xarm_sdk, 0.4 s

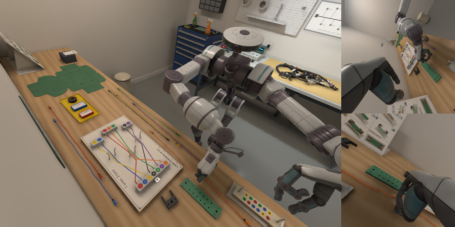R 774 281 25, 4 -1 -100, 100 -4 4, 0, tips 24 50 134, 28 65 136, 9 56 79. L 824 529 327, 60 -10 -79, -1 99 -12, 9, tips 22 -37 153, 24 -79 154, 9 -54 93. Base. Camera 1207 352 777, -59 -45 -67, -68 72 11
right.set_servo_cartesian([773.8, 281.1, 24.5, 177.5, 0.3, 87.5])
right.set_gripper_position(0)
right.move_thumb(24.2, 49.6, 134.1)
right.move_index(27.8, 64.7, 135.6)
right.move_middle(8.7, 55.8, 78.9)
left.set_servo_cartesian([824.0, 529.0, 327.1, -171.1, 36.6, -174.4])
left.set_gripper_position(68)
left.move_thumb(21.7, -36.9, 153.0)
left.move_index(23.6, -79.0, 154.3)
left.move_middle(8.5, -54.4, 92.7)
base.move(0.0, 0.0, 0.0)

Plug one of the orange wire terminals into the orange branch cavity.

right.set_servo_cartesian([773.1, 237.6, 118.9, 172.4, 0.1, 88.0])
right.move_thumb(28.0, 72.4, 119.0)
right.move_index(32.7, 44.4, 120.6)
right.move_middle(8.7, 56.2, 78.9)
left.set_servo_cartesian([823.5, 528.7, 327.5, -171.1, 36.7, -174.4])
left.move_thumb(21.7, -36.6, 153.1)
left.move_index(23.5, -79.5, 154.4)
left.move_middle(9.2, -54.5, 92.9)
base.move(-0.1, 0.0, 0.0)
